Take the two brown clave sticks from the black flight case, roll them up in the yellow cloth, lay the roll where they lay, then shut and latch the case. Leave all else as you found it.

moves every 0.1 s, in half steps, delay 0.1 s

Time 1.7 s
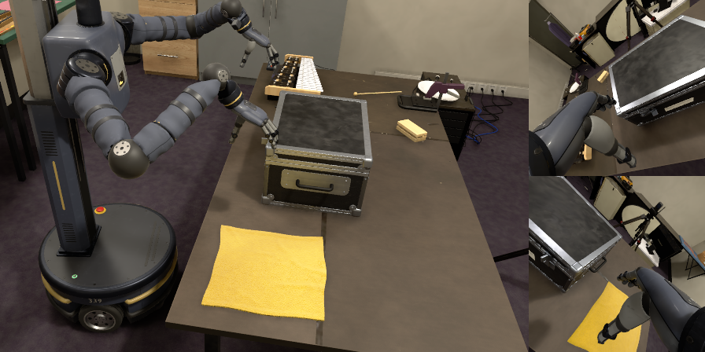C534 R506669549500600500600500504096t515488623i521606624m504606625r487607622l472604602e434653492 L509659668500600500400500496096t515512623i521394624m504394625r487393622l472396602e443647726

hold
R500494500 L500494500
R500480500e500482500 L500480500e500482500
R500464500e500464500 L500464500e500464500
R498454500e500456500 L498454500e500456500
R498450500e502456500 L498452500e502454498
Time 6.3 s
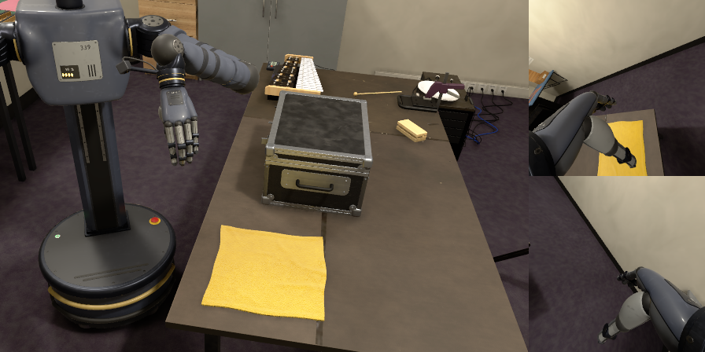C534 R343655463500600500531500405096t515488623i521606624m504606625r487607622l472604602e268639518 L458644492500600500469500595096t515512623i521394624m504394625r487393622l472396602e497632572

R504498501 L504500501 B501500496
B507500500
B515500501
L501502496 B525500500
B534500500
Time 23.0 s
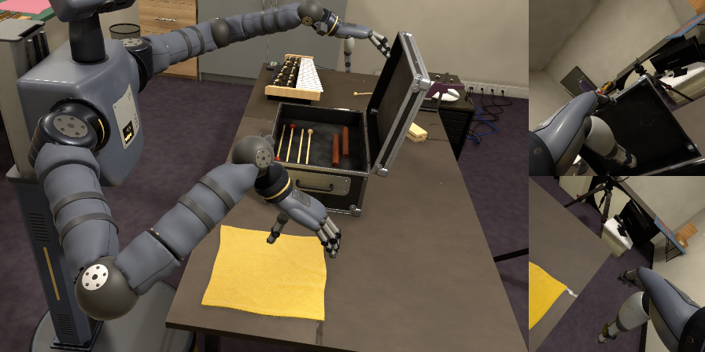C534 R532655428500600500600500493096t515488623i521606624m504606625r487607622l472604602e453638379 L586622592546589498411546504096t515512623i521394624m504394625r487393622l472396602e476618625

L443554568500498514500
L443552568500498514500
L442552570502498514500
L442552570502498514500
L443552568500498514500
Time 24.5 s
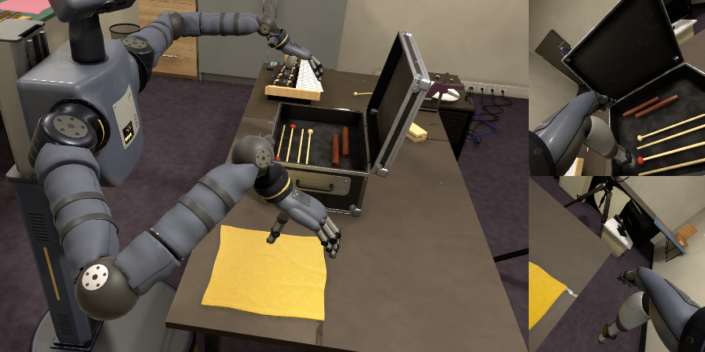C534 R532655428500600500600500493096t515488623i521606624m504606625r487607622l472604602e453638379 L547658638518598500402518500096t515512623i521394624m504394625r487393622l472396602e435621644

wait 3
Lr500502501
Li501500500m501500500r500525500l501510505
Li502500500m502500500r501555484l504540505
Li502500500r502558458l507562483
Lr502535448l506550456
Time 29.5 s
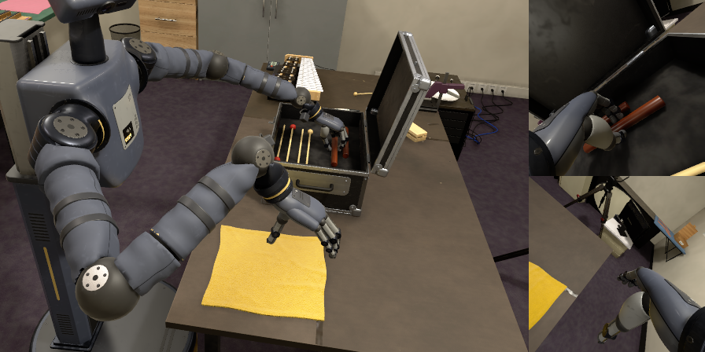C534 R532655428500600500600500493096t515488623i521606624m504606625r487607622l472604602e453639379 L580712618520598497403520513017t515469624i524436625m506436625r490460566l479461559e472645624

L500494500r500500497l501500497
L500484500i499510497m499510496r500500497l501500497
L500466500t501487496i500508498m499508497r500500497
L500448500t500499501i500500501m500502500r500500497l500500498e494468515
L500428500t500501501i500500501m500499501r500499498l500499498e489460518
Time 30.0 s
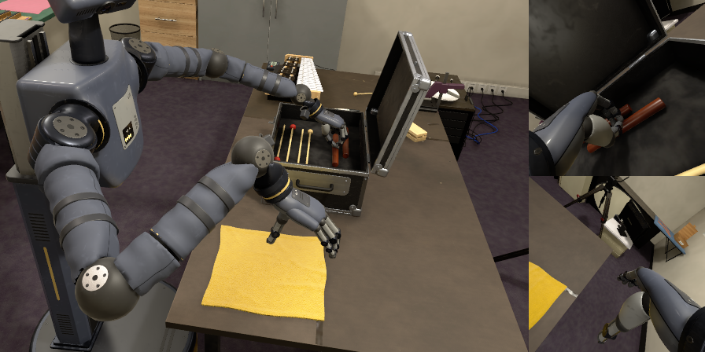C534 R532655428500600500600500493096t515488623i521606624m504606625r487607622l472604602e453639379 L580707617520598497403520513000t516454619i523444623m506445622r491460561l480461555e471641626

L498416500t500498500i500502500m500501500e489462518
L498420500t499508503i501497501m500497502r499500506l500500506e490468515
L500448500t500500501i500501500m500500501r499500505l500501505e497480508
Lt499506503i500498501m500497502r500500505l500501505
Lt500497499i500502499m500502499r500499500l500499500
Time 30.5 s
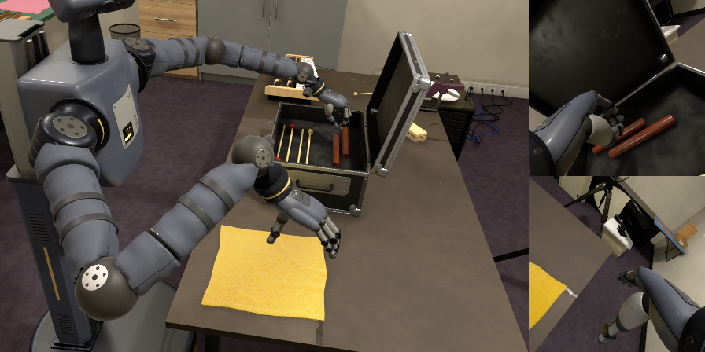C534 R532655428500600500600500493096t515488623i521606624m504606625r487607622l472604602e453639379 L580689617520598497403521513000t516458622i523443624m506443624r490460564l479461558e469634629

L500500500t500506502i501499501m500499501r500500501l500500501
Lr500500501
L500500500t500510501i500495501m500494501
L500508500500500502500t500514500i500488500m500487500
L500518500501500506500
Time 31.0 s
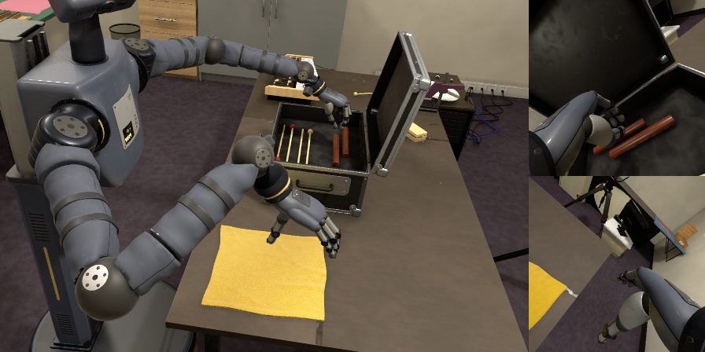C534 R532655428500600500600500493096t515488623i521606624m504606625r487607622l472604602e453639379 L580689618520598497403520513012t515466624i524440625m506439625r490460566l479461559e469634629

L500526498501500508500
L502532498501498508500
L502534500503498509500
L500534500502500511500
L500534500500500510500
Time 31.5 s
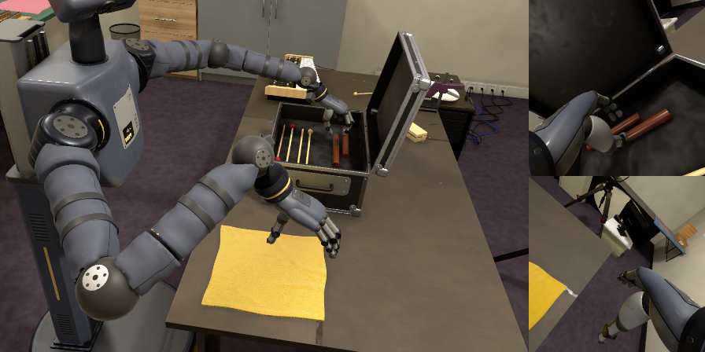C534 R532655428500600500600500493096t515488623i521606624m504606625r487607622l472604602e453639379 L580697617513599498402513513031t515476624i524430625m506430625r490460566l479461559e473636626

L502534498501498508500
L502538498
L500542500502500502500
L498538502
L500530500
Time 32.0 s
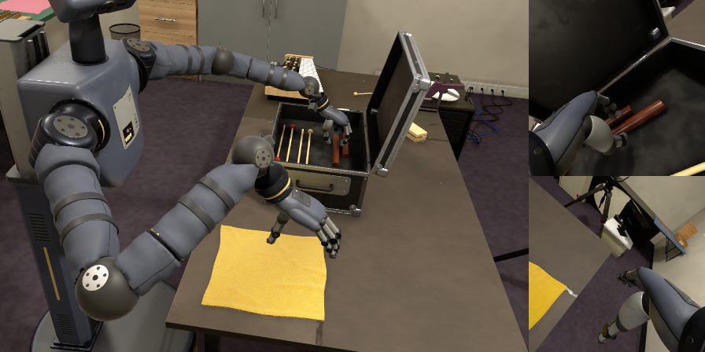C534 R532655428500600500600500493096t515488623i521606624m504606625r487607622l472604602e453639379 L580708617507600499401507513031t515476624i524430625m506430625r490460566l479461559e477641621

L500524500
L500518500
hold
L498508500m500499501
Lm501498501
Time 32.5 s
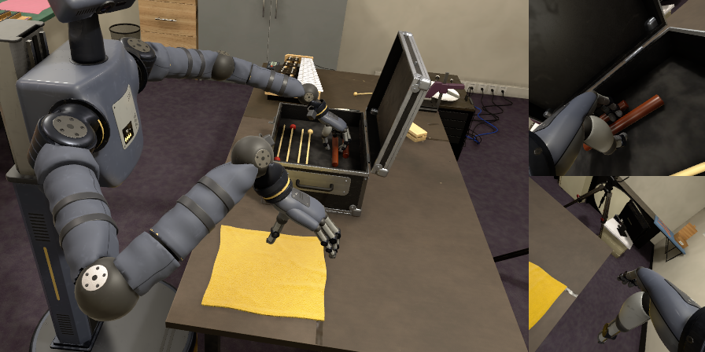C534 R532654428500600500600500493096t515488623i521606624m504606625r487607622l472604602e453639379 L580712617507600499401507512031t515476624i524430625m506431624r490460566l479461559e477643620

hold
Lm501498502
L496506499m500497502
L494506499
L494508499
L496512499
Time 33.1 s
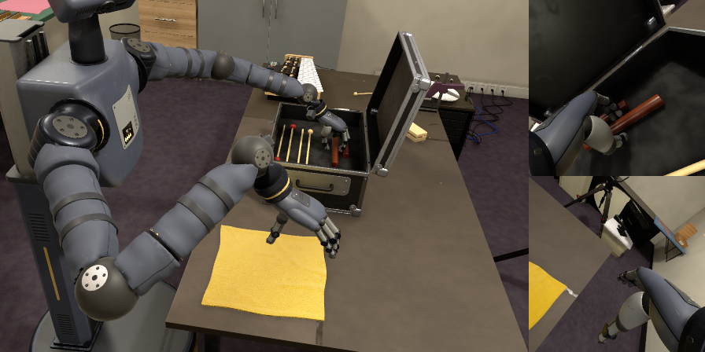C534 R532655428500600500600500493096t515488623i521606624m504606625r487607622l472604602e453639379 L580712618508600499401508512031t515476624i524430625m506430626r490460566l479461559e477643621

L496512499
hold
Lt500494500i500507500m500508500
Lt500489500i500512500m500512499
Lt500492500i500508500m500508499
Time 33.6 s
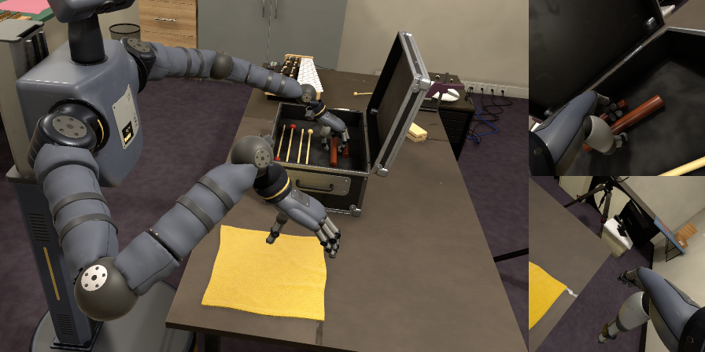C534 R532654428500600500600500493096t515488623i521606624m504606625r487607622l472604602e453639379 L579712618508600499401508512028t515475624i524432625m506431626r490460566l479461559e476643621

Lt500496499i499501499m500501499
Lt501487496i499503498m500504498r500500497l501499498
Lt502480493i498507497m499508496
Li499508497r500500497l501500497
Lt502481494i499510497m500510496r500500497l500500498
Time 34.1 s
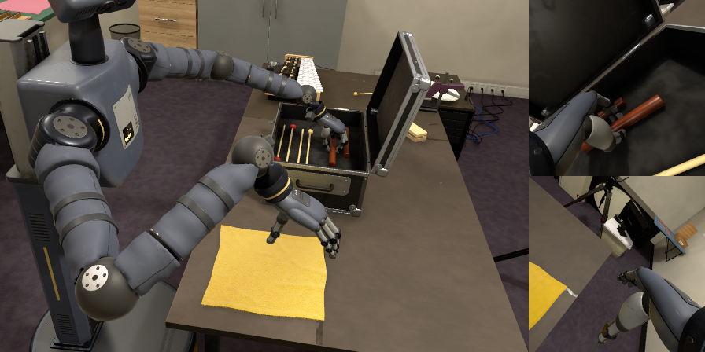C534 R532655428500600500600500493096t515488623i521606624m504606625r487607622l472604602e453639379 L579714617507600499401507513017t515469624i523437625m506437625r490460563l479460558e476644621

Lr500500497l500500498
Lm500510496r500500497l500500498
Lr500500497l500499498
hold
Lr500499498l500499498
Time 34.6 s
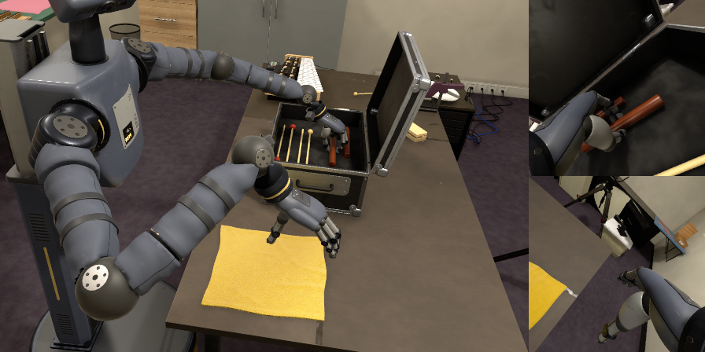C534 R532655428500600500600500493096t515488623i521606624m504606625r487607622l472604602e453639379 L579714617507600499401507512017t515469624i524438625m507437625r490460558l478459553e476644621

L500502498
hold
Lr499499499l500499498
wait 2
L500492500r500499499
L500478500
L500454502e494472515
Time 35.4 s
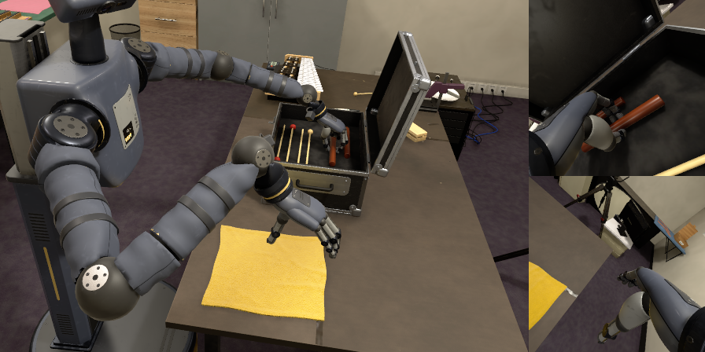C534 R532655428500600500600500493096t515488623i521606624m504606625r487607622l472604602e453639379 L579712617507600499401507512017t515469624i524438625m507437625r490458556l478458551e476643622

L498432500e491462521
L500416500e487458520
L500414500
L500422500
L500440500
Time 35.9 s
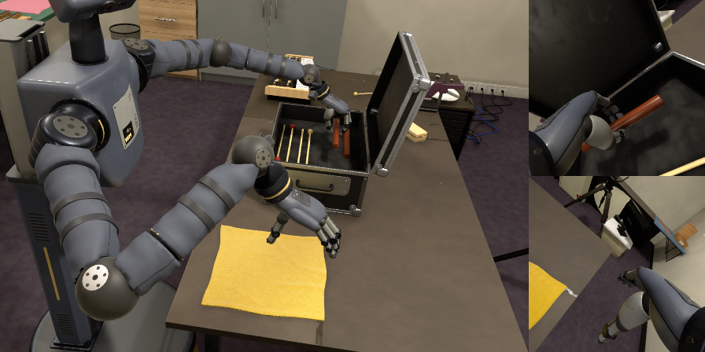C534 R532655428500600500600500493096t515488623i521606624m504606625r487607622l472604602e453639379 L579691617507600500401507512016t515469624i524438625m507437625r490458556l478458551e474633626

L500466500
hold
hold
L500500500
L499498496
L500490472
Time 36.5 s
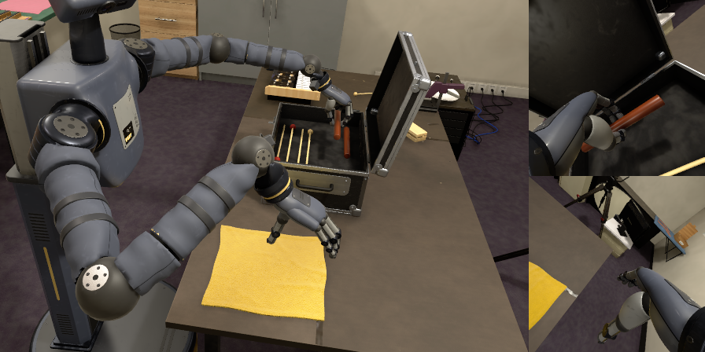C534 R532655428500600500600500493096t515488623i521606624m504606625r487607622l472604602e453639379 L579687617507600499401507512016t515469624i524438625m507437625r490458556l478458551e473631627

L503484444
L503478417
L501476403
L498478396e523486483
L494482396500500502500
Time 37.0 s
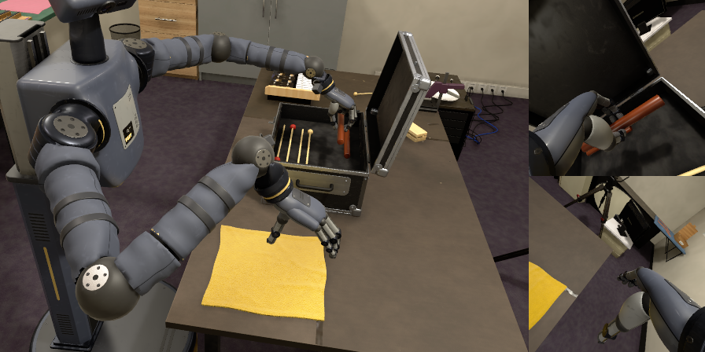C534 R532655428500600500600500493096t515488623i521606624m504606625r487607622l472604602e453639379 L580682598507600499401507512016t515469624i524438625m507437625r490458556l478458551e477629624

L488488397
L484494396
L480498398
L474504399e524498476
L467510402500500502500
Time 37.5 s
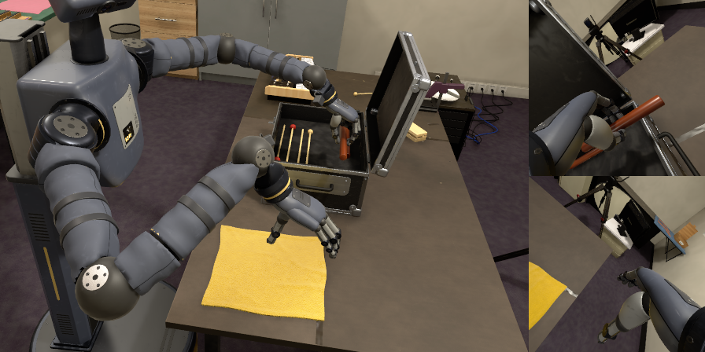C534 R532655428500600500600500493096t515488623i521606624m504606625r487607622l472604602e453638379 L577680572506600499401506512016t515469624i524438625m507437625r490458556l478458551e482629620

L465514403
L460522407
L456528410
L451532413e521516467
L449536417500500502500t503480493r500499500e522516465
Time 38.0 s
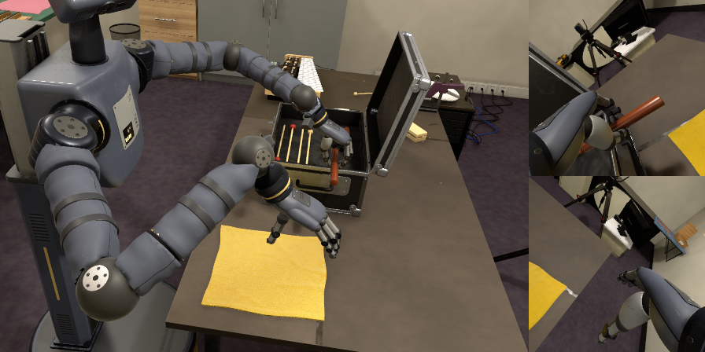C534 R532655428500600500600500493096t515488623i521606624m504606625r487607622l472604602e453639379 L565686543505600499401505512016t515469624i524438625m507437625r490458556l478458551e489633610

L444542422
L441546426
L440548430
L438550433
L435554437e511534459
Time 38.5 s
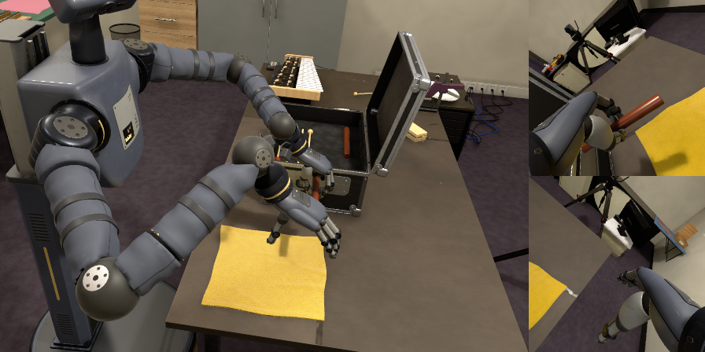C534 R532655428500600500600500493096t515488623i521606624m504606625r487607622l472604602e453639379 L549698523505600499401505512016t516469624i524438625m507437625r490457556l478458551e493642600

L435556441
L434558445500500502500
L434560447
L431562450
L432562455e495546453
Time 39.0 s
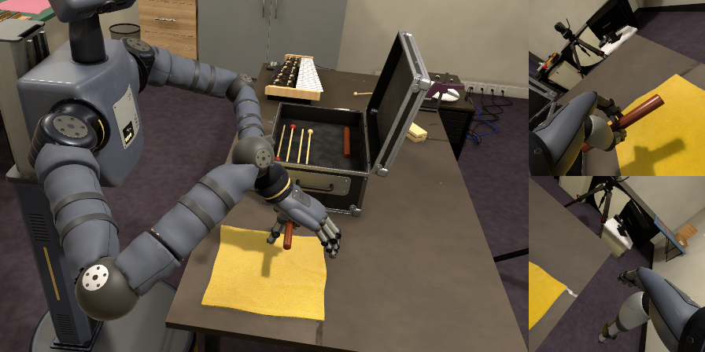C534 R532655428500600500600500493096t515488623i521606624m504606625r487607622l472604602e453639379 L531714507504600499401504512016t516469624i524437625m507437625r490457556l478458551e494654588

L441564462502498500500e493542456
L452564470e488542462
L471564481e486538475
L487562492e486532486
L496552499e487522492
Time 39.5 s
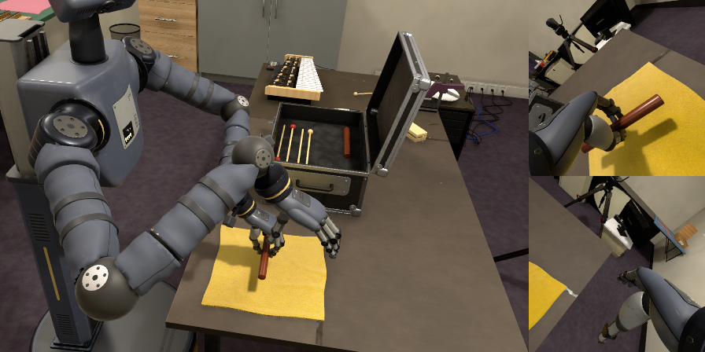C534 R532655428500600500600500493096t515488623i521606624m504606625r487607622l472604602e453639379 L519731498504600500401504511016t516469624i524437625m507437625r490457556l478458551e492663580

L498542502e491516494
L500528500
L500518500t501485495i499507498m499507497
L500508500t500495498i500502499m500502499
Lt500501500i500499500m500499500
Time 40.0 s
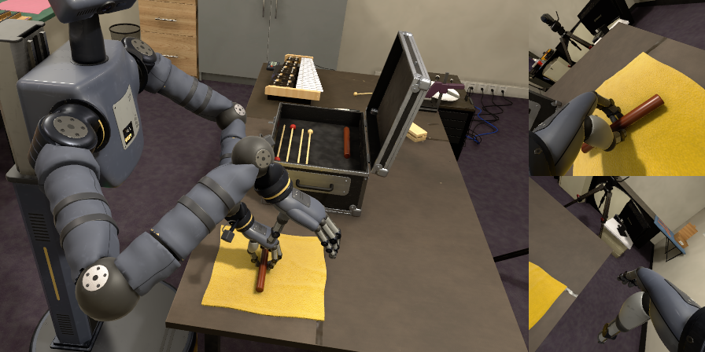C534 R532655428500600500600500493096t515488623i521606624m504606625r487607622l472604602e453639379 L519741498504600500401503511017t516469624i524437625m506437625r490457556l478458551e489668578

Lt500502500i500498500m500498500
Lt500503500i500497500m500497500
Lt500504500i500496500m500496500
Lt500505500i500494500m500494500r500502503l500502504
Lr500501503l500501503
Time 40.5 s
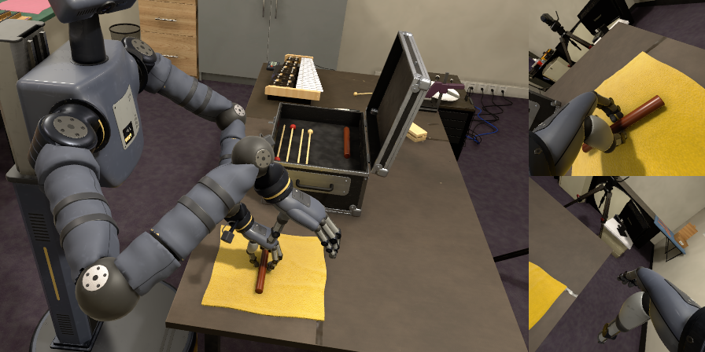C534 R532655428500600500600500493096t515488623i521606624m504606625r487607622l472604602e453639379 L519741498504600500401504511026t516474624i524433625m507433625r490457556l478458551e489668578

Lt500503500i499497500r500502506l501502506
Lr500501504l501500503
Ll500500503
Lr500500502l500500502
Lr500500502
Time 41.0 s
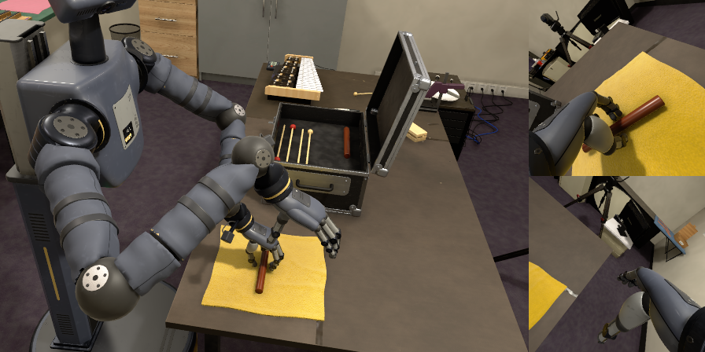C534 R532655428500600500600500493096t515488623i521606624m504606625r487607622l472604602e453639379 L519741498504600500401504511034t515477624i523429625m507429625r490459564l478460558e489668578

Lr500500502
Lr500500502l500500501
L500498500
L500484500
L500468500l501501501
L502448500
L503432505t500503500i500497500m500497500e518466515
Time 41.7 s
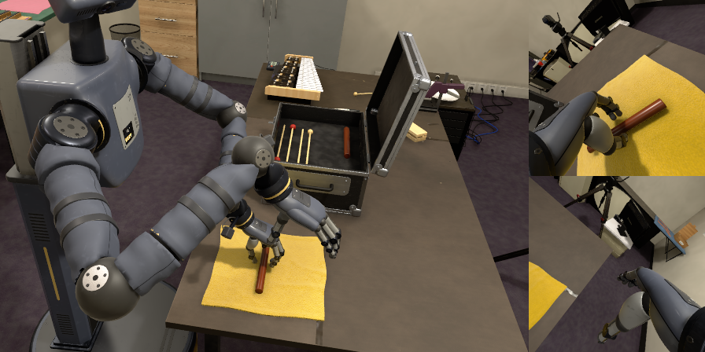C534 R532655428500600500600500493096t515488623i521606624m504606625r487607622l472604602e453639379 L519734498504600500401504511034t515477624i523429625m507429625r490459566l479461560e490665580

L514424525e517456531
L525424547502500500500e512450549
L537430563504500501500e507448560
L541434571506502499500e502444565
L545436576506502499500
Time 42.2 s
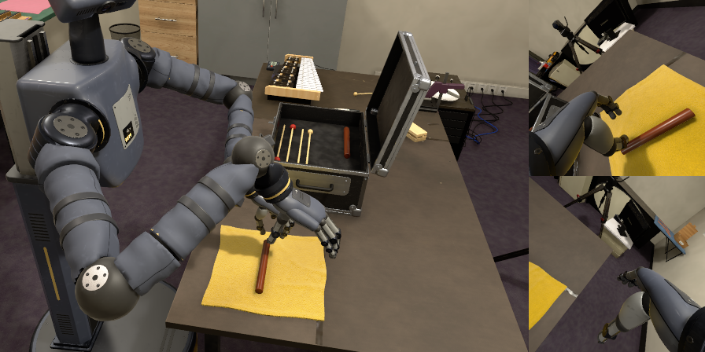C534 R532655428500600500600500493096t515488623i521606624m504606625r487607622l472604602e453639379 L526715511504600503401504512039t515480624i523426625m507426625r490459566l479461560e493652593

L544438578506500501500
L546442580506500501500
L546444580504500499500e480448560
L548448583504500499500
L550450583506500499500
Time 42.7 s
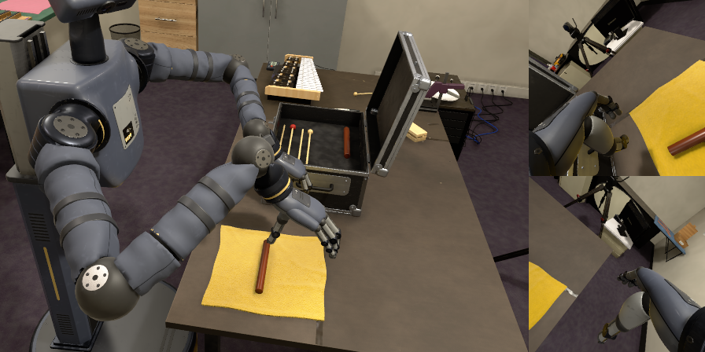C534 R532655428500600500600500493096t515488623i521606624m504606625r487607622l472604602e453639379 L537700531505600507401504512039t515480624i523426625m507426625r490459566l479461560e489641607

L549454585506500499500
L551458587506500501500
L551462589506500499500e472464538
L551466589506500499500e472468534
L553470589506500499500
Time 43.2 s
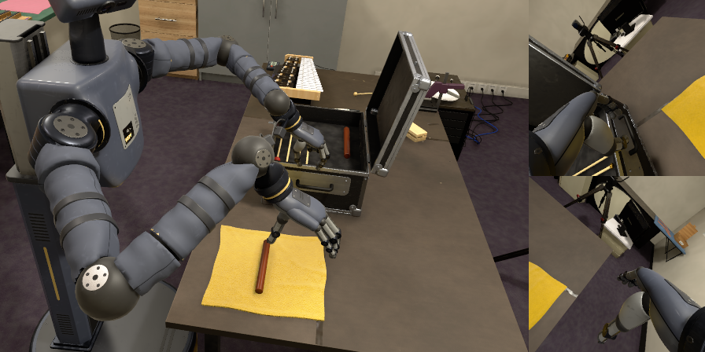C534 R532655428500600500600500493096t515488623i521606624m504606625r487607622l472604602e453639379 L551688556505599513401504513039t515480624i523426625m507426625r490459566l479461560e481630620

L552474591506502499500
L554480592506502499500
L554484594506500499500
L554490594506500499500
L554494594507500497500e500492502
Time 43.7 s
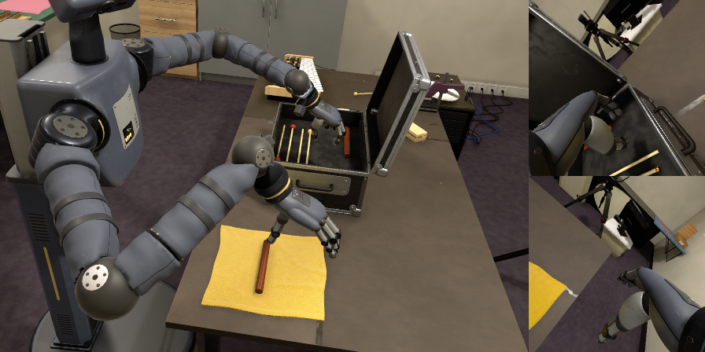C534 R532655428500600500600500493096t515488623i521606624m504606625r487607622l472604602e453639379 L567682584506598519401503514039t515480624i523426625m507426625r490459566l479461560e475627626

L554500592507500497500e502494498
L554504592506500499500e507500493
L552512593506500499500e514504488
L552516593507500497500
L552522591507500497500
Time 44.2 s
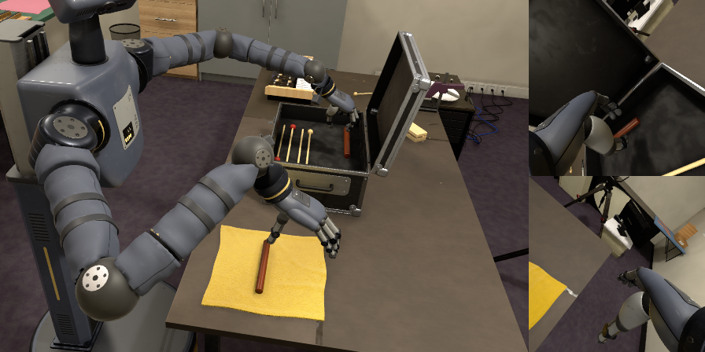C534 R532655428500600500600500493096t515488623i521606624m504606625r487607622l472604602e453639379 L582684610507597524401503514039t515480624i523426625m507426625r490459566l479461560e478627623

L553526587506500499500
L547524576506502499500
L535522558
L519514533502500498500
hold
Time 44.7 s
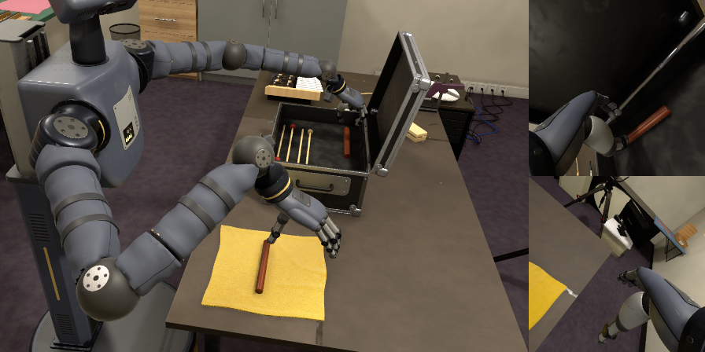C534 R532655428500600500600500493096t515488623i521606624m504606625r487607622l472604602e453639379 L592690628507596528401503515039t515480624i523426625m507426625r490459566l479461560e487632613

hold
hold
L503520496502498500500
L505540497
L503552496500498500500
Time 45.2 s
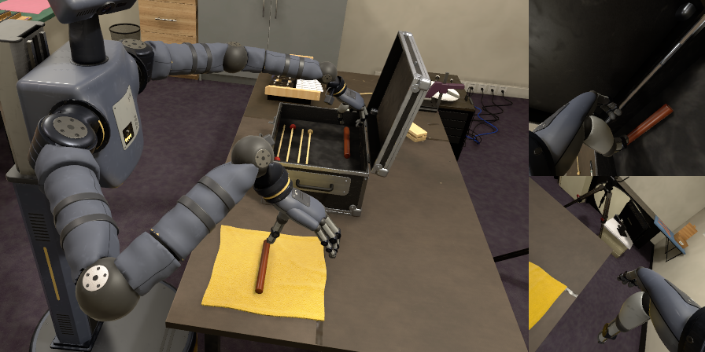C534 R532655428500600500600500493096t515488623i521606624m504606625r487607622l472604602e454639379 L593693628507596529401503514039t515480624i523426625m507426625r490459566l479461560e488633612

L500556498
L500558498
L500554500
L500542500
L500530500t500500501
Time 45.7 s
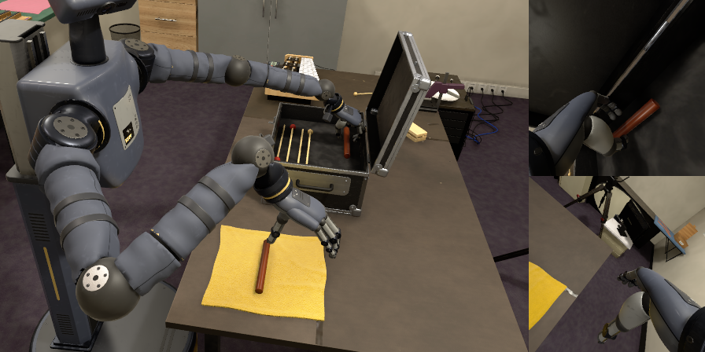C534 R532655428500600500600500493096t515488623i521606624m504606625r487607622l472604602e454639379 L593707628507596529401503513038t515480624i523426625m506429624r490459566l479461560e491641605

L502530498m500496501
L505528497t500496500i500503500m500502501
L503524496t500488500i500511500m500509501
R508504501 L503524494t500488500i500511500m500510500
Lt500489500i500511500m501505500
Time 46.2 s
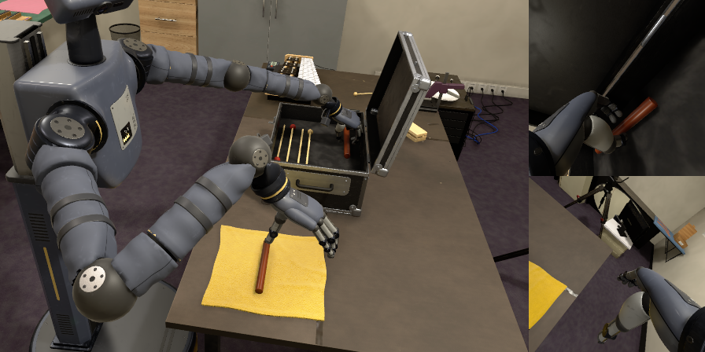C534 R531654428500600500600500493096t515488623i521606624m504606625r487607622l472604602e454639379 L593711628510595528401506513023t515473625i524433625m506437626r490459566l479461560e491644602

R502500502 L498502500t500499500i500504500
R498498500 Lt500499499i500504500m500498500
Lt501490497i499503499m499507498r500500499l500500499
Lt501481495i499506498m499511496r500500497l500500497
L500496500t502475492i498509496m499513494l501500497
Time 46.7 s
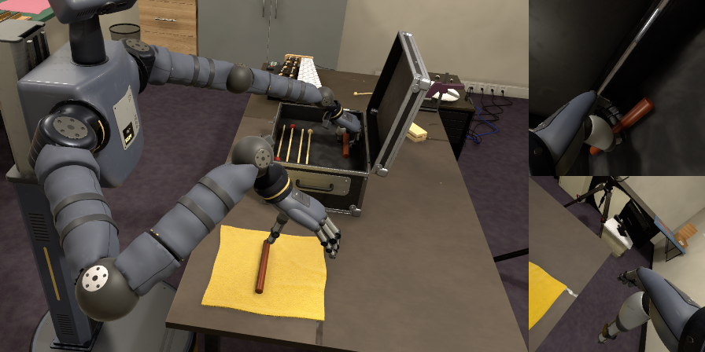C534 R532655428500600500600500493096t515488623i521606624m504606625r487607622l472604602e453639379 L593713628507596529401503514017t515472625i523439626m506439626r490459565l479461559e493645600

L500486500r500500497
L500476500i499510496r500500497l501499497
L498456502i499510497e484468538
L498436500r500500497l500500498e485456544
L498420500r500500497l500500498
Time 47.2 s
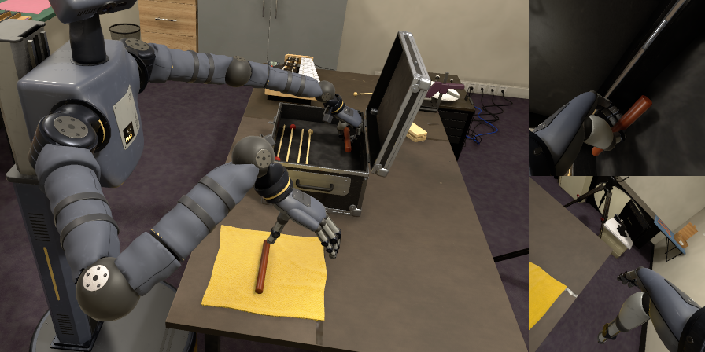C534 R532655428500600500600500493096t515488623i521606624m504606625r487607622l472604602e453639379 L593703628507596529401503513016t515470625i523439625m506440625r490460560l479461554e490638607

L498416500
L500424500
L500442500r500499498l500499499
L500468500
L500488500
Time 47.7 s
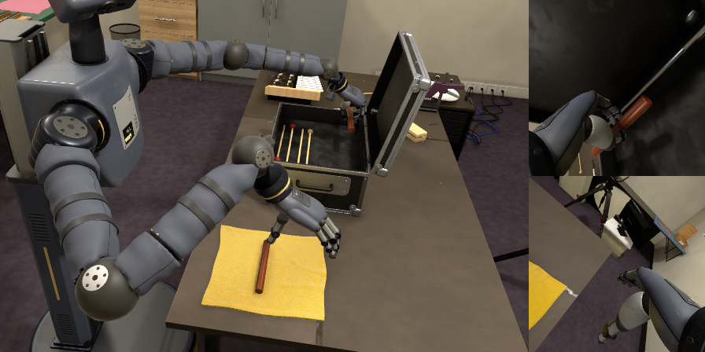C534 R532655428500600500600500493096t515488623i521606624m504606625r487607622l472604602e453639379 L593686628507596529401503513016t515470625i523439625m506440625r491459557l479460552e487630613

Lm500513494r499499499l500499499
hold
L499498496
L485486477
L470472457
